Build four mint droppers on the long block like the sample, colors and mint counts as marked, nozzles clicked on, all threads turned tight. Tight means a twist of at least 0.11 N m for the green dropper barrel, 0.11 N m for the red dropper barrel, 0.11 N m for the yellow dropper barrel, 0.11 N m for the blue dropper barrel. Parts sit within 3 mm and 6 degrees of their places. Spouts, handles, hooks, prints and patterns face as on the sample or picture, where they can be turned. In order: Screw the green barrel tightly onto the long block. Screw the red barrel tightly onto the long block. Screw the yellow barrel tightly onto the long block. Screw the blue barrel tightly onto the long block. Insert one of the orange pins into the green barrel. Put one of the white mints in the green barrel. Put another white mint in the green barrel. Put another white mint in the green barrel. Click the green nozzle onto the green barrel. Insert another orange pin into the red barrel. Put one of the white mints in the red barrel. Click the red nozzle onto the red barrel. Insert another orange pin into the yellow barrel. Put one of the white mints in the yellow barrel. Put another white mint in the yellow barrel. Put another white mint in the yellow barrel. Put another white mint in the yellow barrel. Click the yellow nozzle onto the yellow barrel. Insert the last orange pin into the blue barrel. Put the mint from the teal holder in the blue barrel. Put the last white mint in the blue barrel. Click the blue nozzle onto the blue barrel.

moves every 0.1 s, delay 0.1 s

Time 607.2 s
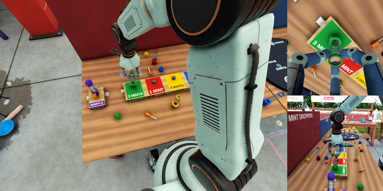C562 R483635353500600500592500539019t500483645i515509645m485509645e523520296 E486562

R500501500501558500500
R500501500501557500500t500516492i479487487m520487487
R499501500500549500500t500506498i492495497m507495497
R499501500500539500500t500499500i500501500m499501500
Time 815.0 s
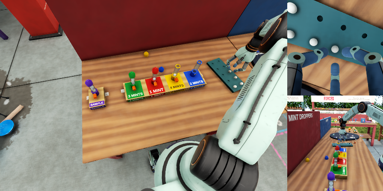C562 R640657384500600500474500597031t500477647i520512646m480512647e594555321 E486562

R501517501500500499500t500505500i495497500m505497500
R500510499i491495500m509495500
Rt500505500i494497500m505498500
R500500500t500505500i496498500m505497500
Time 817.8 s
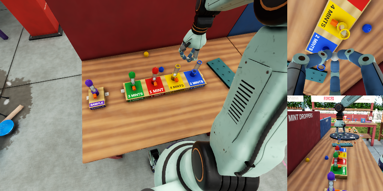C562 R552621369501600500474500597012t500485645i512507646m488506646e550514294 E486562

R483524498
R495518500t500506498i492496496m508495496
R500510500t500502500i497498499m503498499
R500504500t500499500i501501500m499501500
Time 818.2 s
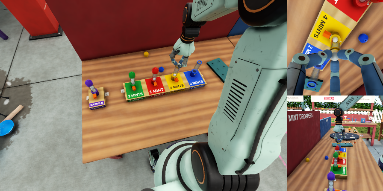C562 R546630368500600499475501597012t500485646i512507646m488506646e547516298 E486562

Rt500497500i503502500m497502500
R500500500t500495499i504502499m496503499
Rt500493500i507504500m493504500
Rt500496500
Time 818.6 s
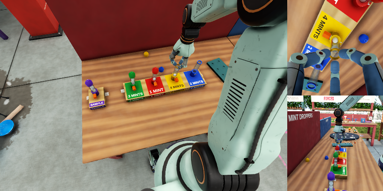C562 R546631368500600499475500597020t500480646i515509645m485509646e547517298 E486562

Rt500498501
R500499500
R502492500
R508485499
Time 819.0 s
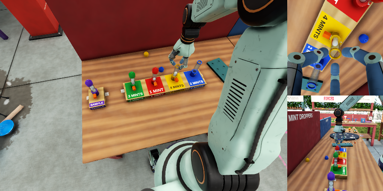C562 R546630368500600499475500597030t500477647i520512646m480511646e547517298 E486562

R526486496
R546493493
R558502491
R564509491500500500500
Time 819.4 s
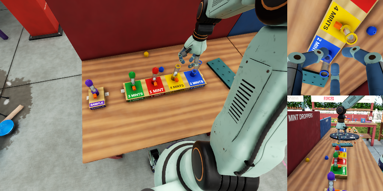C562 R560626366500600500475500597030t500477647i520512646m480511646e551515295 E486562

R564514491
R563517490
R563519490
R563520491
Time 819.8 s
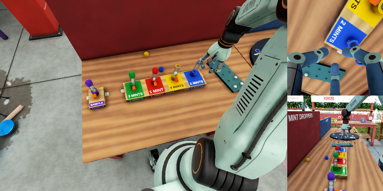C562 R588632362499600500474500597030t500477647i520512646m479512646e561517297 E486562

R563522491
R562523491
R561524492
R559526492
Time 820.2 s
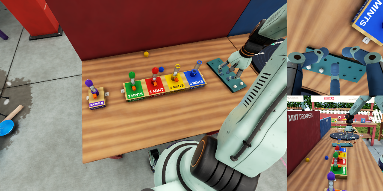C562 R616642358499600500474500597030t500477647i520512646m479512646e575523302 E486562

R551525493
R541523494
R527518496501500499500
R514513498
